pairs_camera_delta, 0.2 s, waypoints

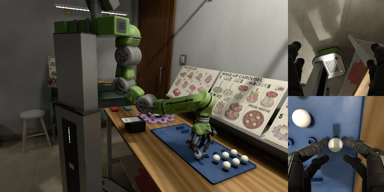R 274 265 901, -4 97 26, -90 7 -43, 28, tips 18 -22 147, 18 22 147, -18 22 147, -18 -23 147. L -592 -48 1641, -4 97 25, 82 -11 56, 126, tips 18 74 147, 18 -74 147, -18 -74 147, -18 74 147. Base. Camera 539, 4 -97 -25

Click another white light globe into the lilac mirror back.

R: position x=+1 y=+18 z=+3 rotation rx=-0.5 ry=+0.1 rz=-0.3 grip=+1 thumb thumb_x=+0 thumb_y=+0 thumb_z=+0 index index_x=+0 index_y=+0 index_z=+0 middle middle_x=+0 middle_y=+1 middle_z=+0 ring ring_x=+0 ring_y=+0 ring_z=-1 | L: position x=+0 y=+0 z=+1 rotation rx=-0.3 ry=+0.3 rz=+0.2 | base forward=+0 left=+0 turn_left=+0.0
